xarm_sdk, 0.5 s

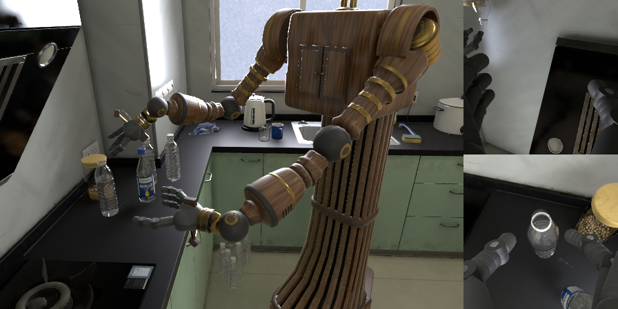R 676 -516 264, 70 -32 -64, -42 -91 0, 55, tips 0 -38 145, 23 99 132, 0 35 146, -23 100 131. L 737 -91 245, 46 -89 0, 89 46 1, 111, tips 0 65 145, 23 -64 146, 0 -64 147, -23 -63 147. Camera 1058 611 714, -60 -70 -39, -76 65 -1
right.set_servo_cartesian([676.4, -515.8, 264.5, -179.6, -50.0, -24.9])
right.set_gripper_position(374)
right.move_thumb(0.0, -38.1, 144.6)
right.move_index(23.0, 99.1, 132.3)
right.move_middle(0.0, 35.1, 146.2)
right.move_ring(-23.0, 100.5, 131.2)
left.set_servo_cartesian([736.6, -91.3, 244.8, 105.8, 89.6, 43.0])
left.set_gripper_position(750)
left.move_thumb(0.0, 65.1, 145.5)
left.move_index(23.0, -63.5, 146.5)
left.move_middle(0.0, -63.9, 146.6)
left.move_ring(-23.0, -63.4, 147.0)

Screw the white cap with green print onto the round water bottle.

right.set_servo_cartesian([695.5, -524.7, 247.9, -179.6, -50.0, -24.9])
right.set_gripper_position(300)
right.move_thumb(0.0, -31.4, 144.6)
right.move_index(23.0, 102.8, 128.5)
right.move_middle(0.0, 30.2, 146.2)
right.move_ring(-23.0, 103.3, 128.4)
left.set_servo_cartesian([736.4, -91.4, 245.0, 105.5, 89.6, 42.6])
left.set_gripper_position(754)
left.move_thumb(0.0, 66.0, 145.4)
left.move_index(23.0, -64.3, 146.1)
left.move_middle(0.0, -64.2, 146.5)
left.move_ring(-23.0, -63.5, 147.1)
